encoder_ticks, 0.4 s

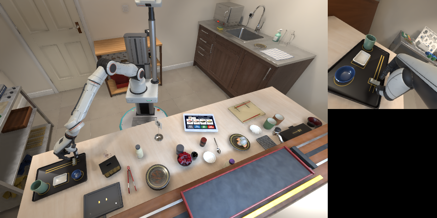R joints 27 48 76 -49 41 66, 718 -396 40, 6 7 -100, 29 -96 -5, 11, tips 21 43 176, 22 90 178, 9 61 101, -14 57 92, -31 56 83. Torso joints 423. Base. Camera 1184 226 985, -70 1 -72, 2 100 0
2352,2591,2913,1485,2509,2800,11,21,43,176,22,90,178,9,61,101,-14,57,92,-31,56,83,423,0,0,2048

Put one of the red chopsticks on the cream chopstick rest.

2343,2562,2939,1484,2519,2801,12,20,43,176,22,90,178,9,62,105,-14,57,94,-30,56,84,423,0,0,2048
